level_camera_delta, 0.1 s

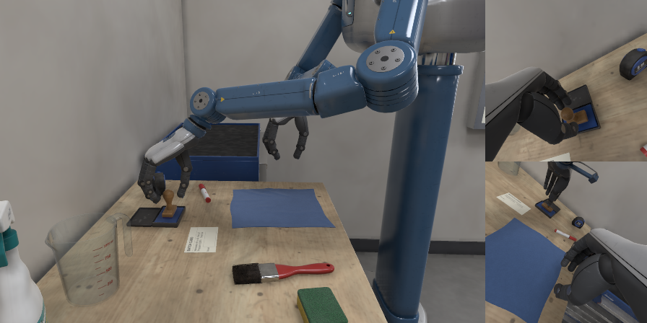R 144 321 1106, 1 100 -1, -100 1 -2, 44, tips 21 34 177, 30 99 178, 5 99 178, -18 100 173, -39 103 155. L -212 381 919, 1 100 0, 99 -1 15, 44, tips 22 -34 177, 30 -99 178, 5 -99 178, -18 -100 173, -39 -103 155. Camera 462, 0 30 95, 100 0 0

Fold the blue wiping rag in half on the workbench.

Rt500499500i500500500m500500500l500500500 L500479500500500500501t500500500i500500500m500499499r500500500l500500500
